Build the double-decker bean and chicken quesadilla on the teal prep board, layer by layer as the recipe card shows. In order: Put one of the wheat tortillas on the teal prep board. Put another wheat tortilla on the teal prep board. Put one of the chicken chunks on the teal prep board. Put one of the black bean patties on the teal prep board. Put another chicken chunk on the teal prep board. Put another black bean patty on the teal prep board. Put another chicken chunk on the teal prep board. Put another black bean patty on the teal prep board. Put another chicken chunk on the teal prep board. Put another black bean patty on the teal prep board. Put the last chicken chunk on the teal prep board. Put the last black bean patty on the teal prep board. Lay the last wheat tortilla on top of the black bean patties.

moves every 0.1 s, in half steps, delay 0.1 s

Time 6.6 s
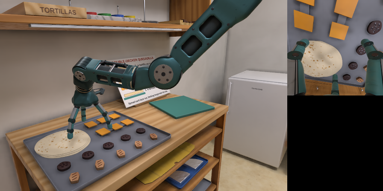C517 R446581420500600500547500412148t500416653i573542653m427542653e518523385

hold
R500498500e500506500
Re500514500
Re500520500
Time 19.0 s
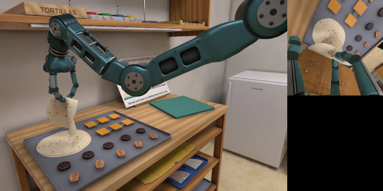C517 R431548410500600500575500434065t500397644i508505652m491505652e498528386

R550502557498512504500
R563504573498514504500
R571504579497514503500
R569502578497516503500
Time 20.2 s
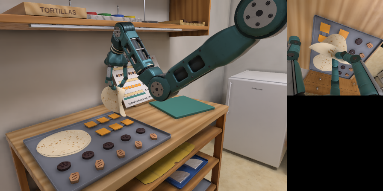C517 R472550456491599496551501414065t500397644i508505651m491505652e521541413

R569504578498516504500
R569502578500514503500
R569502578500514503500
R569504578498516504500
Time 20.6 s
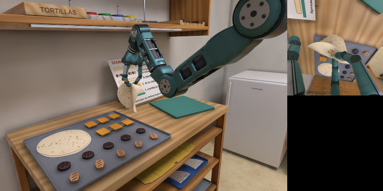C517 R488551473487599496540501409065t500397644i508505651m491505652e530541423

R571504579498516504500
R569504578497516503500
R564508572498514501500
R561516564500514497500
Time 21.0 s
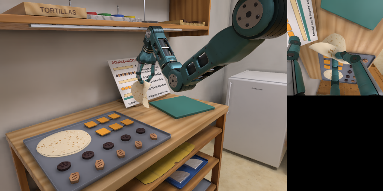C517 R503552490484599495529500404065t500397644i508505651m491505652e540538431

R556526552504514492500
R551536543504514489500
R552536538503514485500
R555532535505514481500
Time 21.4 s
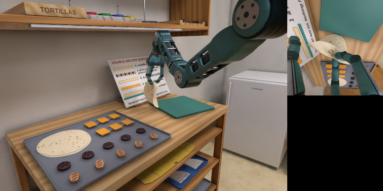C517 R516557502488599497519499402065t500397644i508505651m491505652e546536435

R557524531505516478500
R557518525504518473500
R560514523503520472500
R559514521503518472500
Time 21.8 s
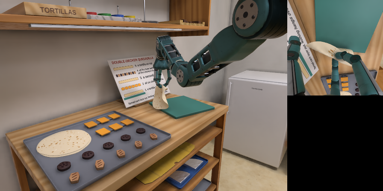C517 R529563509505600499507499400065t500397644i508505651m491505652e547536436

R561514517501516473500
R564516512501514476500
R564516509499512477500
R563518507499510477500
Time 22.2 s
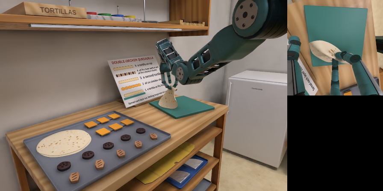C517 R543567513524597498494499400065t500397644i508505651m491505652e548534438

R559524506499508480500
R555534504499508483500
R545544501500506487500
R538552499499504493500
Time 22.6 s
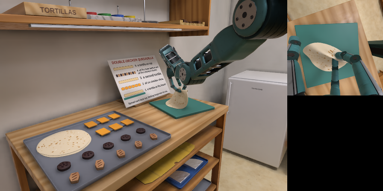C517 R557572514538592494487499401065t500397644i508505651m491505652e551535438

R533552499500502500500
R528550500502502509500
R521544501504502520500
R514534499505502532500
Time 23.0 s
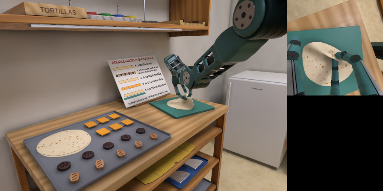C517 R565583514538592493484499401065t500397644i508505651m491505652e555539437

R510522500506502536500
R507514499506500536500
R504510499505500535500
R504510499504502530500
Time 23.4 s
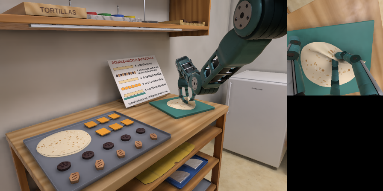C517 R567589514514599497483500401065t500397644i508505651m491505652e564544434

R502510499502500519500
hold
hold
Ri509505502m491505501
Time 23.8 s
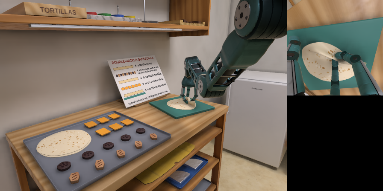C517 R567589514500600500483500401065t500397644i508505651m491505651e568547432

Ri507504500m493504500
Ri507504500m492504500
Ri509505501m490506501
Ri511506502m489506502
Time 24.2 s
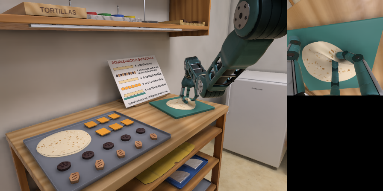C517 R567590514499600500483500401070t500397644i511507649m488507650e568547432

Ri512507503m488507503
Ri512507503m487507503
Ri513507503m487507503
Ri513507502m487507502
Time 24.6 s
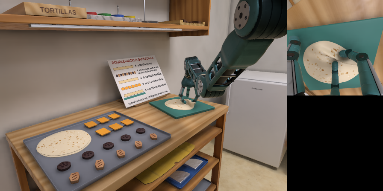C517 R567589514499600500483500401084t500397644i520511650m479512651e568547432

Ri513507502m489506502
hold
Rm493504501
hold
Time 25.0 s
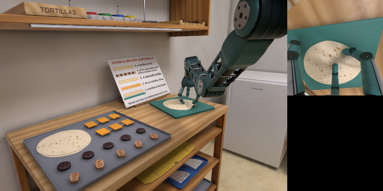C517 R567589514499600501483500401096t500397644i528516651m470517651e568546432

hold
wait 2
R497488497
R492468491
R470456476500494500500
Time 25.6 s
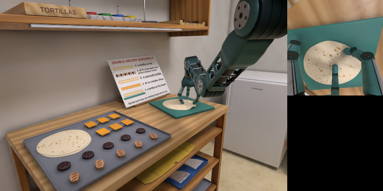C517 R567588514500600500483499401102t500397644i532518652m467519652e568546432

R443460453500488500500
R426476439500484500500
R420492434499482498500
R418500433499482498500
